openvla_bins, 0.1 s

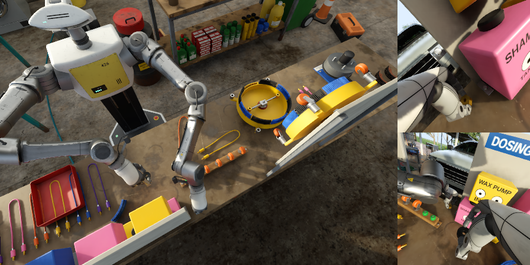R -228 188 856, 25 26 93, 56 74 -36, 15, tips 16 29 123, 18 72 124, 7 48 68, -11 47 60. L -10 348 937, 0 44 90, -24 -87 43, 10, tips 16 -32 134, 17 -68 135, 7 -47 72, -11 -44 64. Base. Camera 1024, 0 -44 -90

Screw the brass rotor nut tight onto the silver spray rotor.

128 128 128 128 128 128 0 128 128 128 128 128 128 128 128 128 128 128 128 127 122 121 128 127 126 0 128 128 128 128 128 128 128 128 127 128 128 128 128 128 128
